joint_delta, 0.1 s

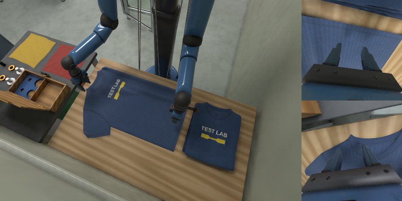R joints 19 6 82 2 -84 -110, 467 -343 868, 8 0 -100, -100 -1 -8, 55. L joints 9 1 88 1 -84 -98, 455 276 867, 8 1 -100, 100 2 8, 55. Torso joints 831. Base. Camera 731 264 1759, -33 -17 -93, -37 93 -4

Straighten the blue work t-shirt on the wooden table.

R470546427493513536500 L509568405498509481500 B500500500
